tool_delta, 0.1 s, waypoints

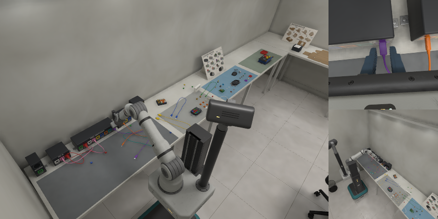R -352 1342 1267, -35 87 36, 72 0 70, 24. Base. Camera 1419, 4 66 75, 100 -6 0

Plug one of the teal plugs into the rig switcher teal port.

R505512460489499519503 B500500500
